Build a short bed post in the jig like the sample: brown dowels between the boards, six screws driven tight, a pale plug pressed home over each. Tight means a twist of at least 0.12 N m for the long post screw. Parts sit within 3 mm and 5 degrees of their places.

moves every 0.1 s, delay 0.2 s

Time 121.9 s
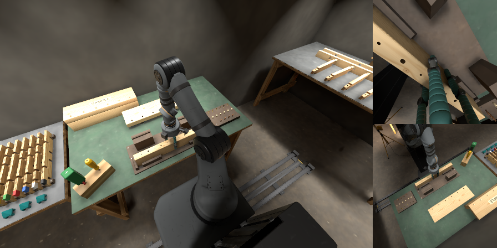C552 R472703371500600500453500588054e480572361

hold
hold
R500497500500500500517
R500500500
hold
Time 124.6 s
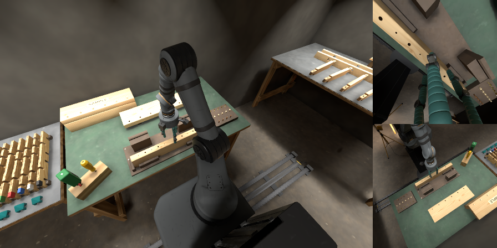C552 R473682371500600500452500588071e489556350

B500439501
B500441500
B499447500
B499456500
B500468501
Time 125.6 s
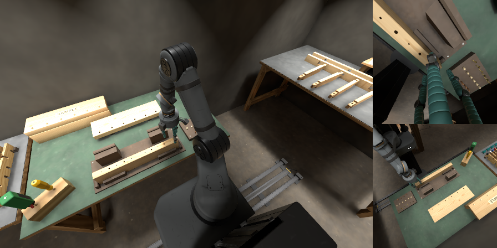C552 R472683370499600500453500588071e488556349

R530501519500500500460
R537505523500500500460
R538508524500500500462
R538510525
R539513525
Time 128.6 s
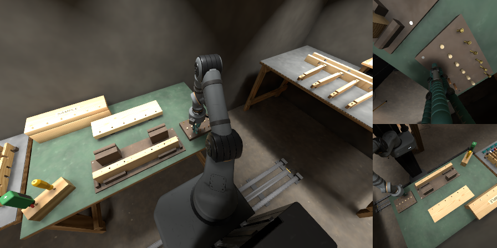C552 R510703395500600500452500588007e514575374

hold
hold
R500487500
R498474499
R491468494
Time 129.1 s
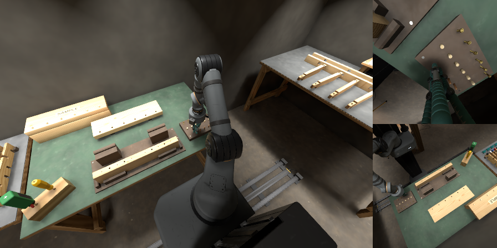C552 R510703395500600500452500588006e514575374

R482469487
R472472482
R466475478
R463479476
R462482474
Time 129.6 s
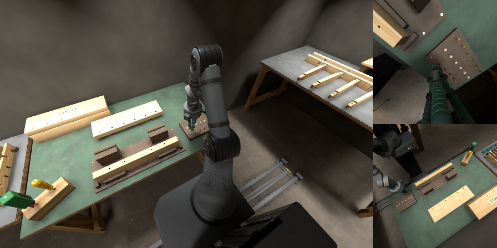C552 R501686389500600501452499588006e511562363

R461485474
R460486474
R460488474
R461490473
R461493473
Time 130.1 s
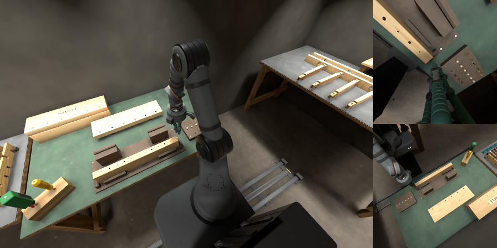C552 R480677375500600501452500588006e497553350

R463496475
R473503483
R485509491
R494508497
hold
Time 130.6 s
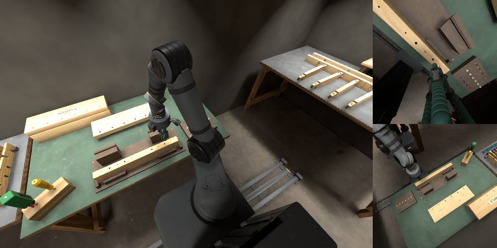C552 R462676363500600500452500588006e485551341

hold
hold
R500509500
R500517501
R499516501
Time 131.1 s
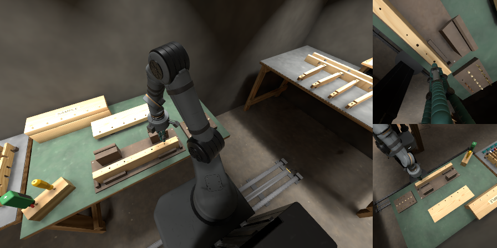C552 R461677362499600500452500588006e482552342

R499511500
R500510500
R501511500
R501514500
R501515500
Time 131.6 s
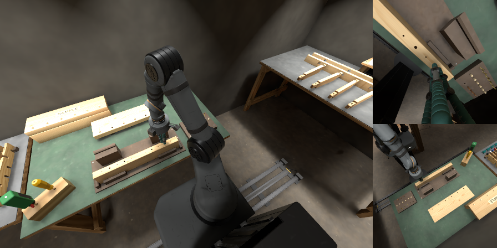C552 R460684363499600500452500588006e478557346

R501514500
R501512500
hold
R501510501
hold
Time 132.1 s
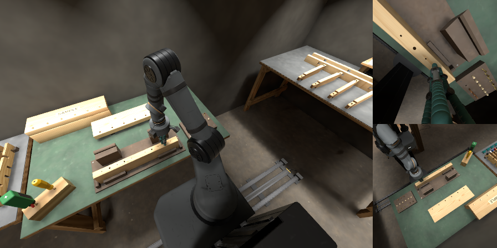C551 R460688363499600501452499588006e476559348

hold
R500504500
R500500500500500499514
R500499500
hold
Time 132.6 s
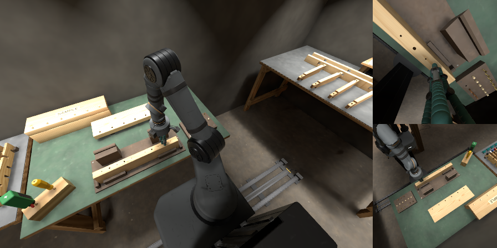C552 R460688362499600500452499588006e476559348

hold
hold
hold
hold
R500489500
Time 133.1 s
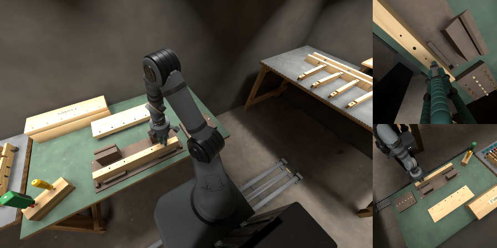C552 R461688362500600500452500588020e476559347

R503480502
R515482509
R528490518
R539498525
R544503528
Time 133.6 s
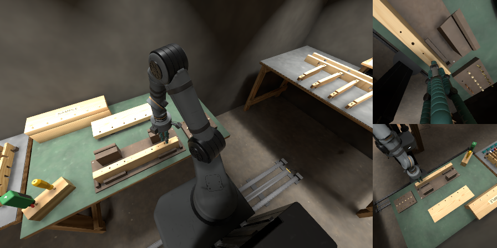C552 R465681365500600501452499588020e482555345

R544506529
R544508529
R544510528
R545511528
R544512528
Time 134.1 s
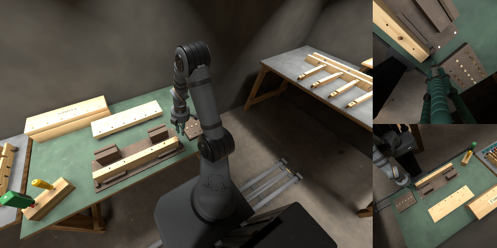C552 R489684380500600500452500588020e499557355

R544514529
R542518527
R538521524
R526522517
R513520509
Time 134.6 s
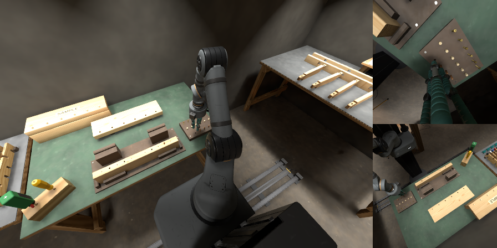C552 R512692395500600500452500588020e516565367

R503512503
hold
R499499500500500500500
hold
hold
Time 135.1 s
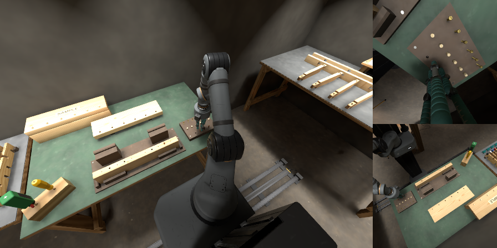C552 R518699399500600500452500588020e521572373

R500502501
R501505501
R501510501
R500513500
R500510500
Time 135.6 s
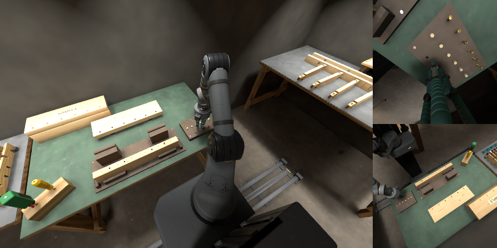C552 R518700400500600500452500588020e521573373

R500505500
hold
hold
R500500500500500500480
hold
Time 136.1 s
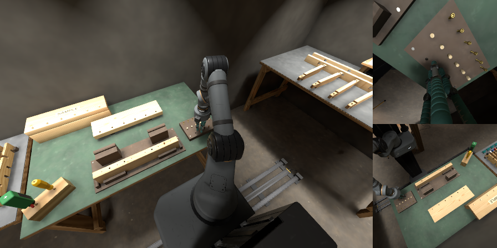C552 R518704400500600500452500588020e521576375

hold
hold
hold
hold
hold
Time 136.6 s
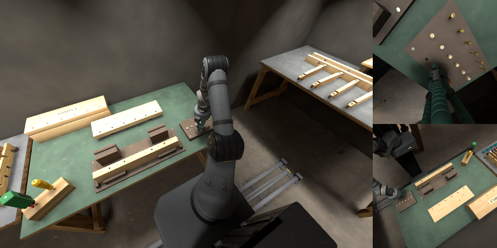C552 R518704399500600500452500588007e521576375

hold
hold
hold
R500487500
R498474499
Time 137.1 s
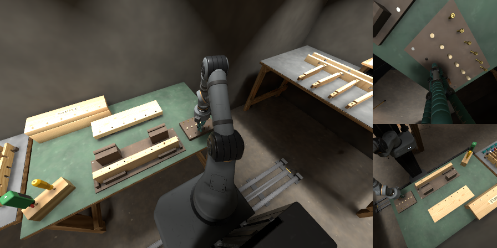C552 R518704399500600500452500588006e521576375

R489468493
R477469486
R466472480
R461477476
R458480474
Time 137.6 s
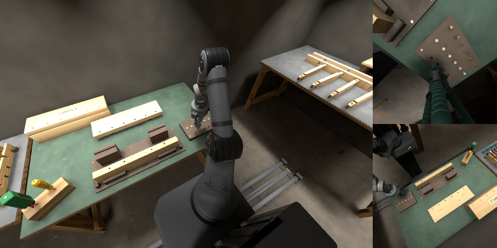C552 R511690395500600501452499588006e518566368

R458483473
R457485473
R457486473
R457487473
R456488473
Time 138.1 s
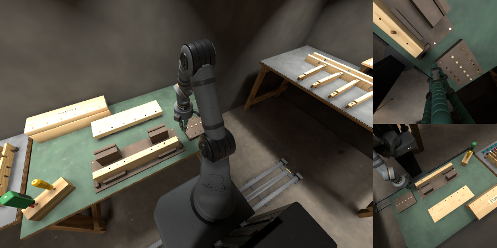C552 R488679381500600500452500588006e503556355

R456489473
R456491473500500500500
R455493473
R455494472
R456498473
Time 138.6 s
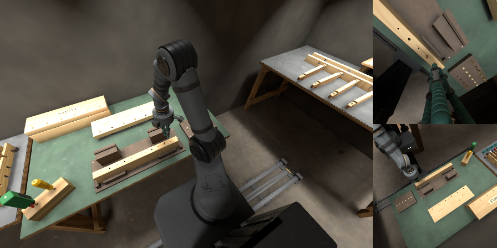C552 R464673366500600501452500588006e488551342

R458504475
R471511482
R485515490
R495511497
hold
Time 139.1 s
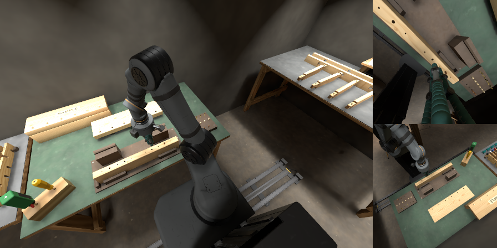C552 R444675353501600500452500588006e472552335

hold
hold
R500509500
R500517500
R500516500
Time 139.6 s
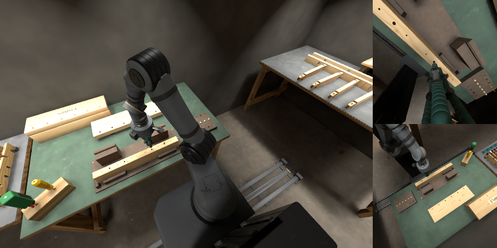C552 R443678353500600500452500588006e470554335

R500511500
R501509499
R501511500
R501514500
R500516500
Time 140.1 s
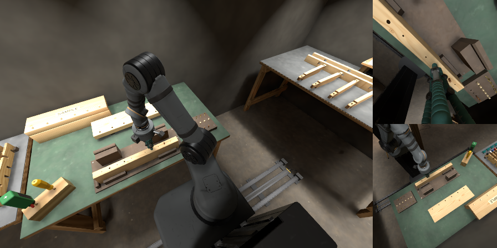C552 R443684353499600501452499588006e465558338

R500516500
R500515500
hold
hold
R500504500
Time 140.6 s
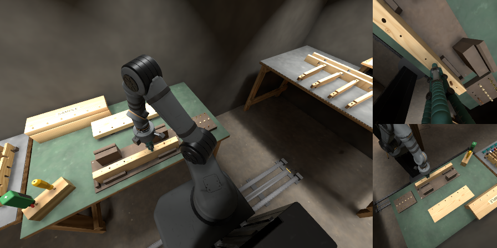C552 R442688353499600501452499588006e462560340

R500500500499500499514
R500499500
hold
hold
hold
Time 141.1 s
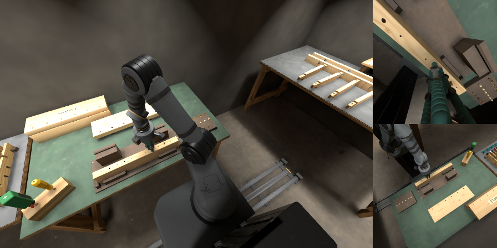C552 R443688352500600500452500588017e463560339

hold
R500489501
R502479502
R512478507
R524482514
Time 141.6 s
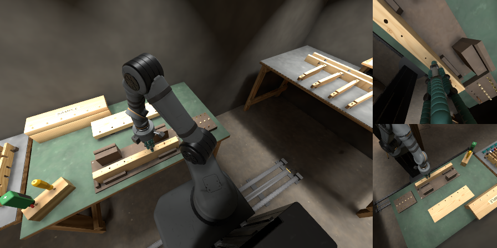C552 R443684353500600500452500588020e464559339

R535489521
R542496525
R544501527
R543504527
R543506526
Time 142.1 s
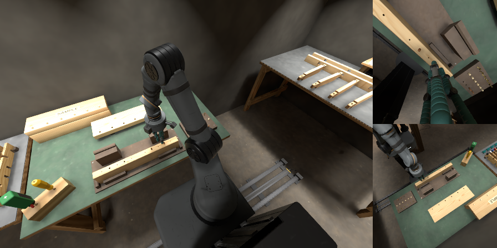C552 R459678363500600500452500588020e479553341

R544506526
R543506527
R543508527
R542509526
R542510526501500500500
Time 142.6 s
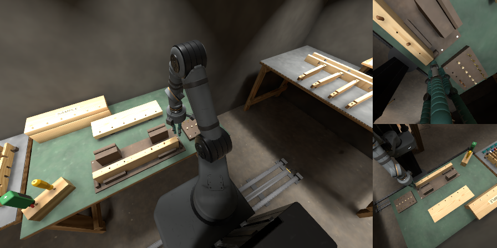C552 R483681378500600499452500588020e495555352

R543510526
R543511526
R542513526
R541515525
R540517525
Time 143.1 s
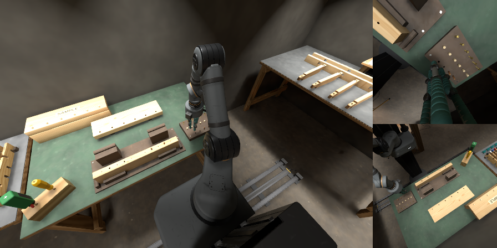C552 R507687392500600500452500588020e512561363

R537518523
R525519515
R512518507
R503511503
hold
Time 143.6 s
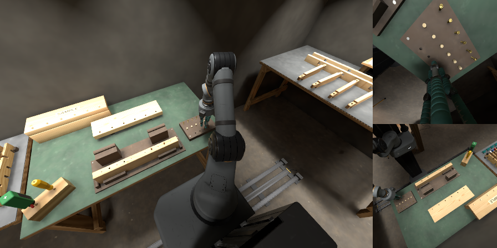C552 R525697403500600499452500588020e526572372

hold
hold
R500502500
R501505500
R501509500
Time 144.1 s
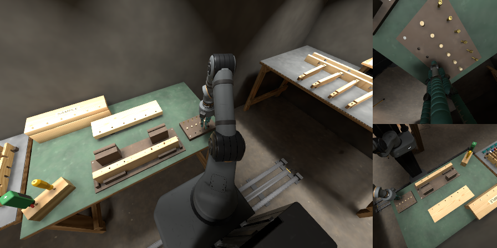C552 R526699404500600500452500588020e526574374

R501512500
R500510500
hold
R499501500
hold
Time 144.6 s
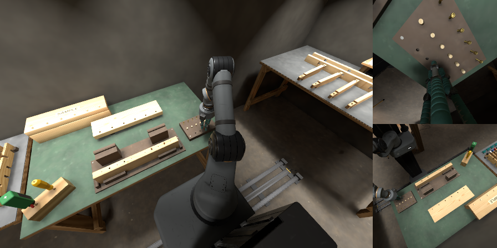C552 R526703403500600500452500588020e527577376

R500500500500500500480
hold
hold
hold
hold
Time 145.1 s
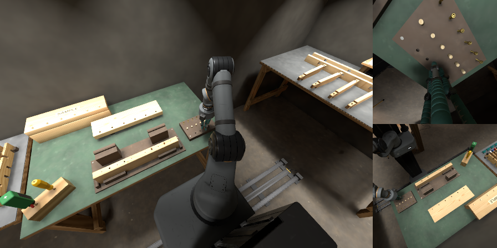C552 R526703403500600500452500588012e527577376

hold
hold
hold
hold
hold
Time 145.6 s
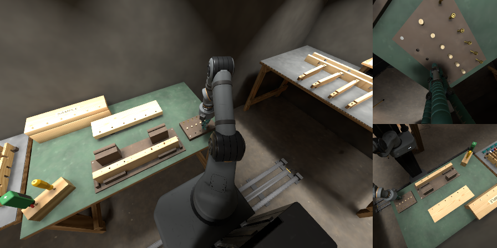C552 R526703403500600500452500588006e527577376

R500487500
R499474500
R491466494
R480465487
R468470481
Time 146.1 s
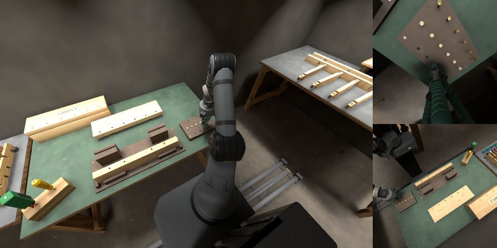C552 R525696403500600501452499588006e526573373

R460476477
R457481475
R455484473
R455487473
R454489473
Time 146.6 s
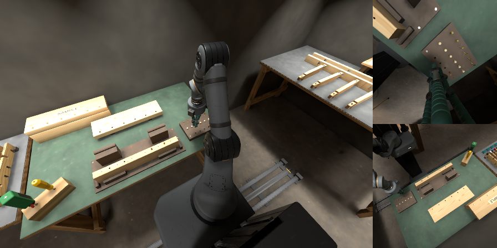C552 R506681392500600501452499588006e515559361

R454491473
R454491473
R454492473
R454493473
R454494473
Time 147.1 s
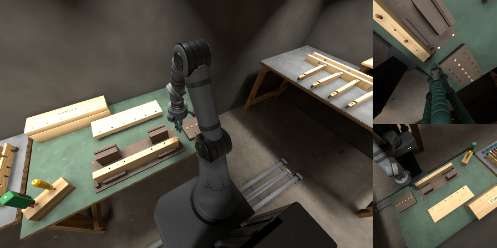C552 R481676377500600501452500588006e498553350

R454495473
R454496473
R454496473
R454497473
R454498473
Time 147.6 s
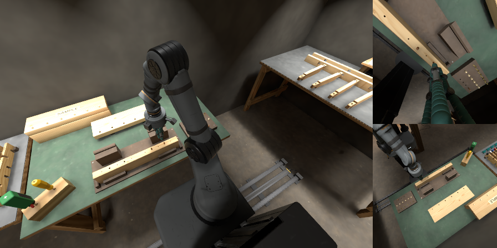C552 R455673362500600500452500588006e482551339

R454498473
R453499473
R453500473
R454502474
R454504474
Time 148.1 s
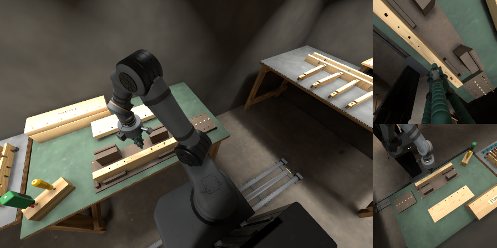C552 R430672346500600500452500588006e465553330

R457506475
R469511481
R482514490
R493509497
R499502500
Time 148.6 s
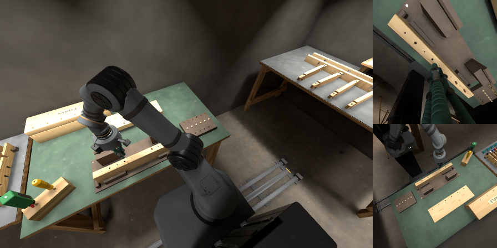C552 R409676334501600500452500588006e449559322

hold
hold
R500509500
R500518500
R500517499
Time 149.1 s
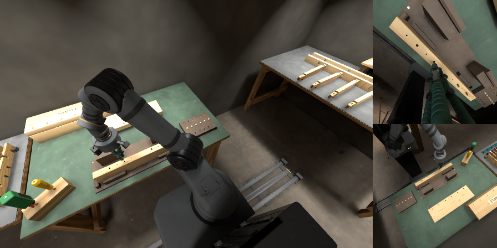C552 R408677333499600500452500588006e446560322

R500511500
R500509500
R501512500
R501515500
R501516501500500499500
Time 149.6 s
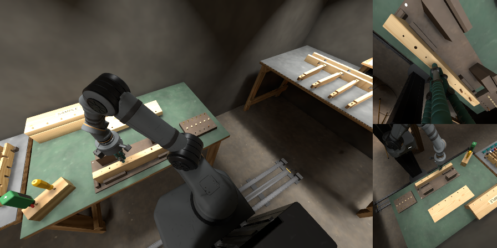C552 R407684333499600500452500588006e442564323

R501515501
R501513500
hold
hold
hold
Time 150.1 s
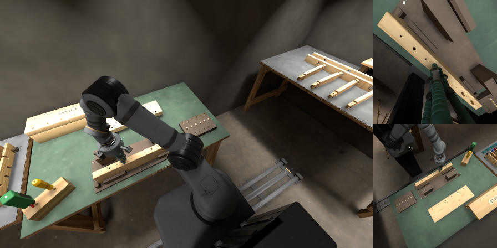C552 R407688334499600500453499588006e440567324

R500505500
R500500500500499499514
R500498500
R500498500500500500500
hold
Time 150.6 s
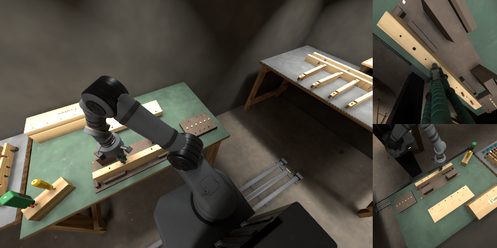C552 R408688333500600500452500588011e441566323

hold
hold
hold
hold
R500489500
R502479501
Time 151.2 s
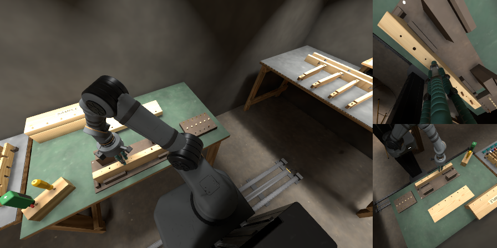C552 R408687333500600500452500588020e441566323

R513478507
R526483515
R537489522
R543494526
R545497526
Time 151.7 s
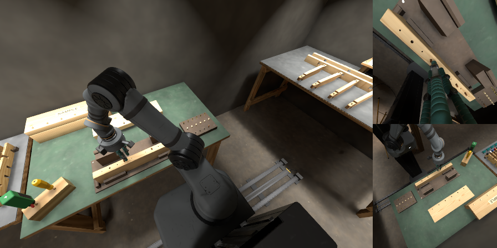C552 R413679337500600500452499588020e449560324

R545499526
R545501526
R545502526
R545503526
R545503526
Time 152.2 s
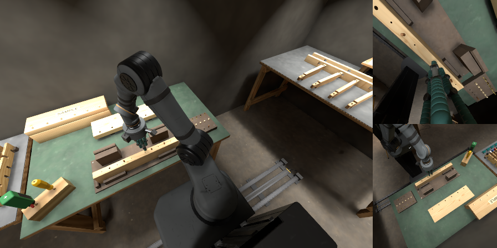C552 R438677351499600500452499588020e466554334

R545503526
R545504526
R544504526
R544505526
R545505526
